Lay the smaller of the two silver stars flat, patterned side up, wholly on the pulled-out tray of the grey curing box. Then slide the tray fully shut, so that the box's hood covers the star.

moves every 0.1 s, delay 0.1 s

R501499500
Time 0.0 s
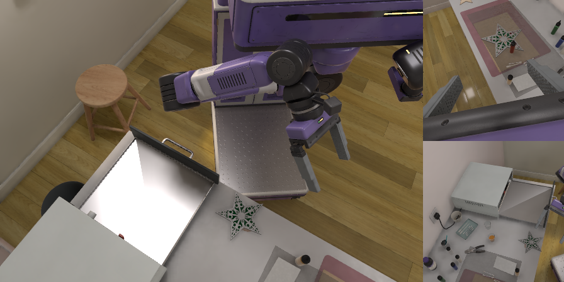C563 R568662311543569441428487432110e478670373

R496504497500501500500
R488512492500503500500
R479521486500506499500
R472529481500508498500
R468534479500510498500
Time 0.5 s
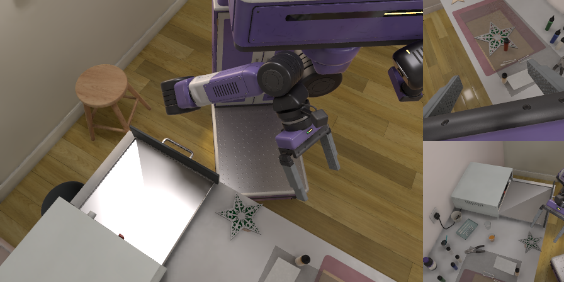C563 R561669306540568439424488436110e479678375

R467537480500510499500
R468539483500511499500
R469540485500512499500
R470541487500512499500
R472543488501512499500
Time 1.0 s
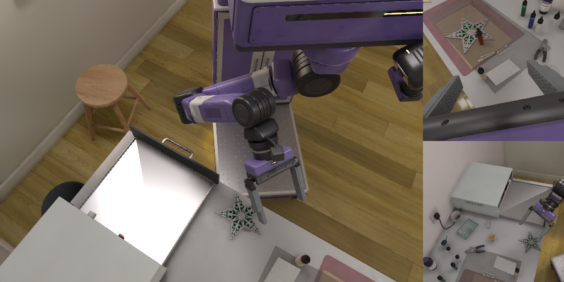C563 R544690295530567432413491452110e484704385

R474545491501513498500
R475546493500513498500
R477548496500513499500
R480549498501514499500
R484550501501514498500
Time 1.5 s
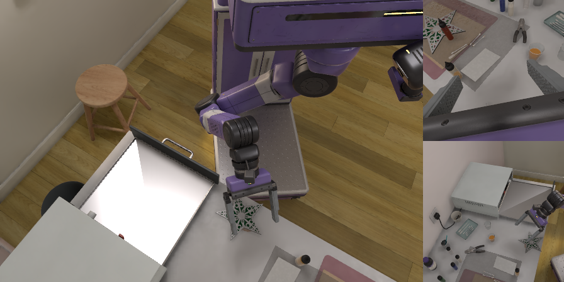C563 R531714291518567428404494471110e501730396

R487551504501514498500
R490548507501513498500e562540518
R494542509501512499500e555528520
R496537509501511499500e538513526
R498531508501509499500e524504527
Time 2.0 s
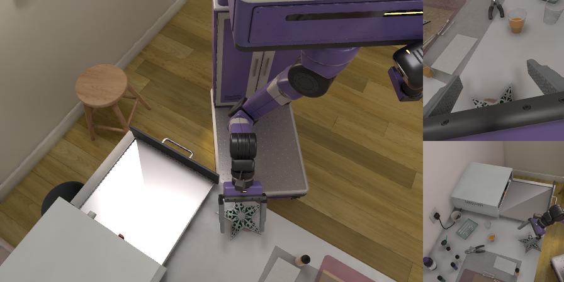C563 R524740293502567425400498495110e532752406

R499524507501506499500e516502521
R501512504501503499500
R501503502
hold
hold
hold
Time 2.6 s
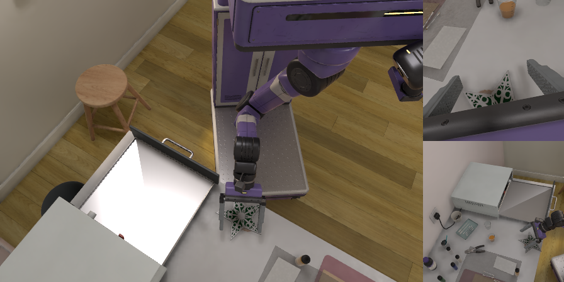C563 R524751296496567426400500505110e540754415

hold
hold
R499498500
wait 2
R501500500
R505504498
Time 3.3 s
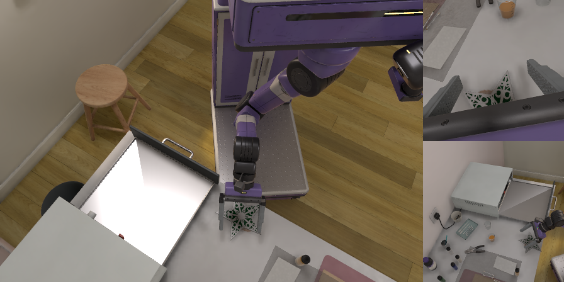C563 R524751296496567426400500505110e540754415

R509509496
R512514494e497497510
R513517494e492493513
R510516496e494494511
R505513498e498497509
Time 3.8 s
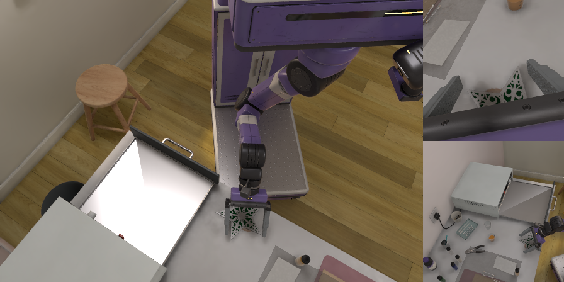C563 R529758293496567426400500505110e539752418

R502510500e497496508
R500508500e494495508
Re495497505
hold
hold
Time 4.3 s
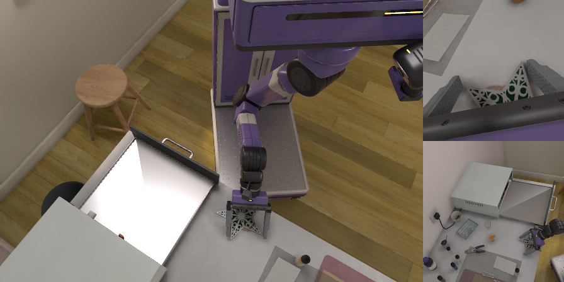C563 R530762293496567426400500505110e536750422

R500501500500500500496
hold
R500501500501500500496
hold
R500501500500500500496
hold
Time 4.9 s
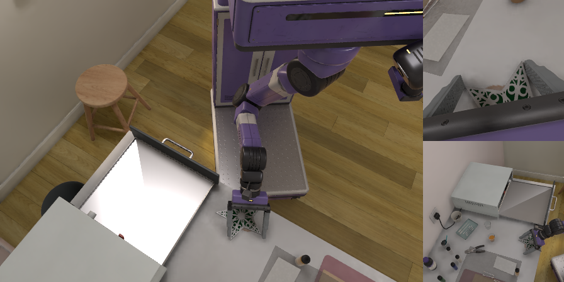C563 R530762293496567426400500505103e536750422

R500501500501500500496
hold
R500501500500500500496
hold
hold
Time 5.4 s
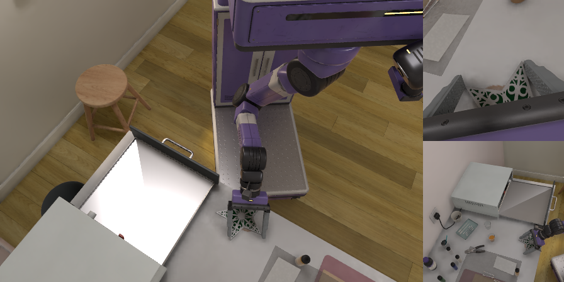C563 R530762293496567426400500505102e536750422

hold
R500500500
R500492500
R498480500
R493469498e495506477
R489464496e493506470
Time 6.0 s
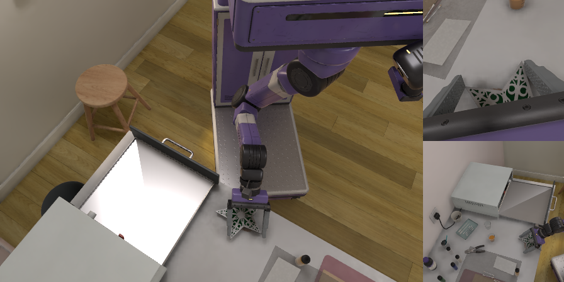C563 R529758293496567426400500505102e535750420

R489470496e491503474
R491479497e491499483
R495488498e495499492
Re498499497
hold
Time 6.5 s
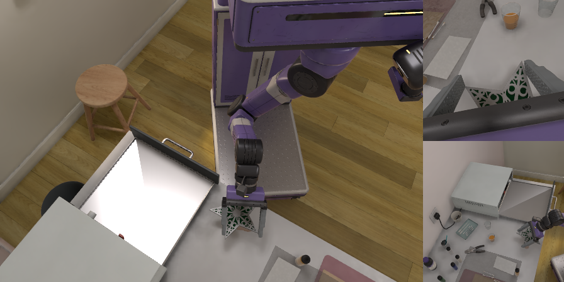C563 R524745291496567426400500505102e531751409

hold
R487494501500502500500
R472489501500505500500
R459487500500507500500
R450487500500509500500
R445489502500510500500
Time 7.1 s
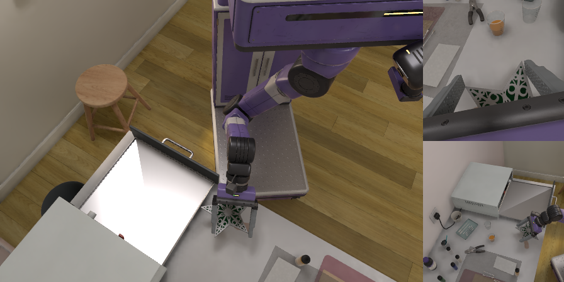C563 R513741291491567426401500512102e526749408

R444492505500511501500
R444497508500511501500
R445502511500510501500
R446506515500510501500
R447508518500510500500
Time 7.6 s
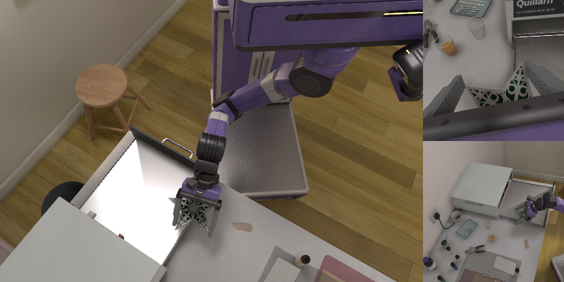C563 R486739293479567429404500529102e516742409

R448510519500510500500
R449512518500509501500
R455517516500509501500
R462522514500508500500
R476524509500505501500
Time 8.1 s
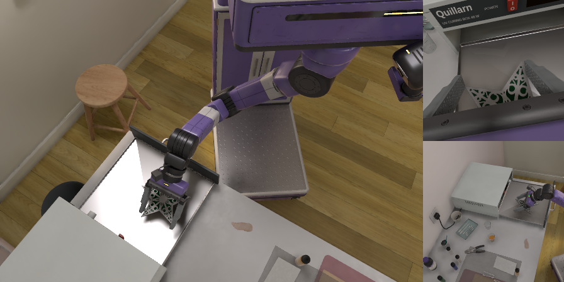C563 R455746303466567435411500546102e516741412

R489522504
R497516501
R500508501500500500510
R501503500
hold
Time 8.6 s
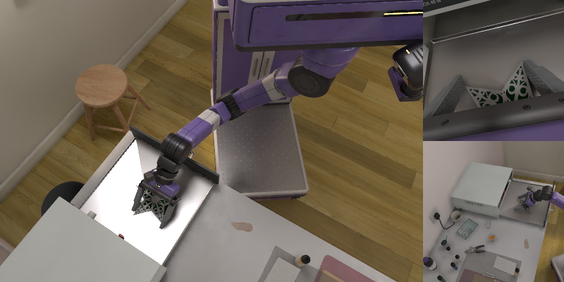C563 R447756306462567436414499550106e520744412

hold
R501501500
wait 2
R503489505
R506477511
R510472525
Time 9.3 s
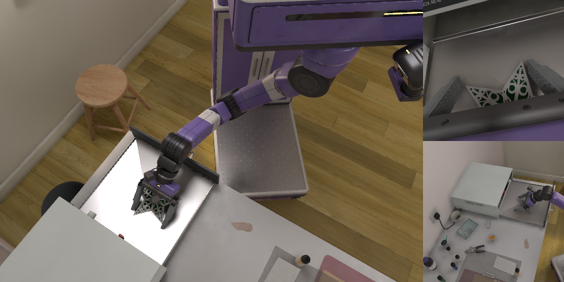C563 R448755306463567436414500550110e520744413

R513473538500500500460e509498523
R514477546500500500460e515499527
R514481549500500500460
R515482550500499499460
R515482550500499499460
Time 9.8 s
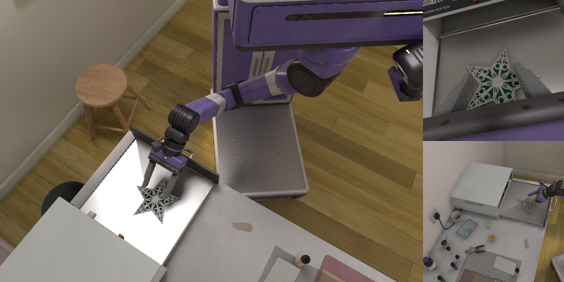C563 R454742327462567436414499551062e526744424

R514483550500500500460
R515484550
R517486550
R519491548
R518501539e528513495
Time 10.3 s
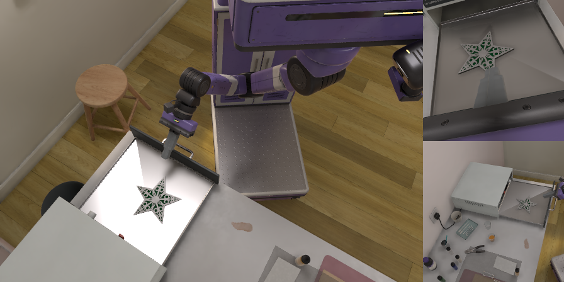C563 R462734354462566436414499551000e540745436

R516511530e526527464
R513518522e521529450
R507522510e516522455
R502521502e511513468
R500512499e505505484
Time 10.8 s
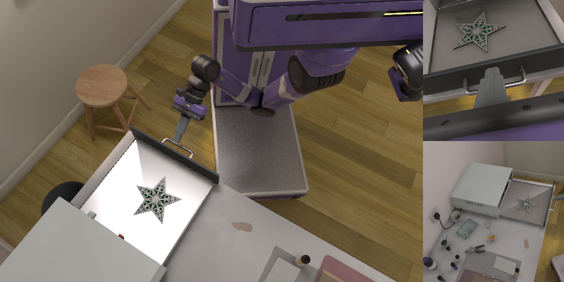C563 R469740369462566435414500551000e553756420

Re500500496
hold
hold
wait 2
R501499500
hold
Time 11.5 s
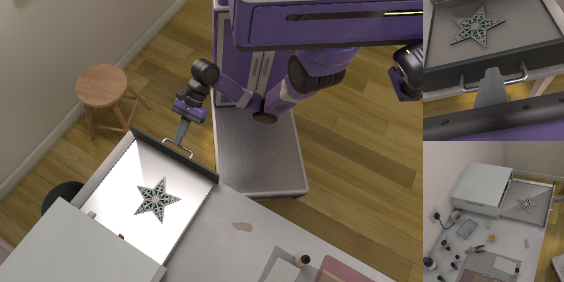C563 R469743369462567436414500550000e555758416

hold
R497505493e499502491
R493510486e498504482
R489508479e493502483
R485502474e488499492
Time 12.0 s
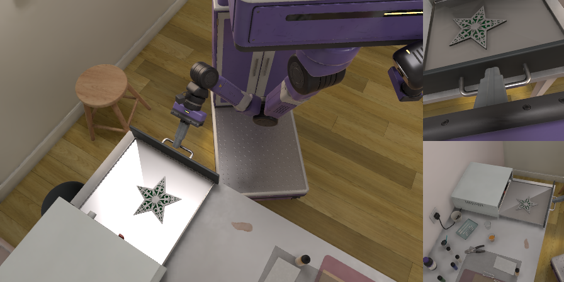C563 R468745366463567436414500550000e554759412

R480500465499500500500
R476499459499500501500
R474499456
R474499455498501501500
R474499454497501502500
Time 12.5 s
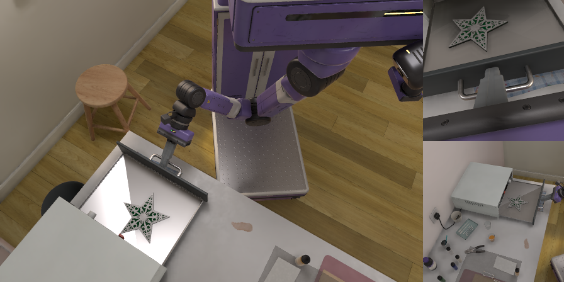C563 R456746346463566435413500550000e543756412

R474499454
R474499455498500502500e466484502
R474499455e466482500
R474499456498500501500e468483491
R474499456498500501500e470484485
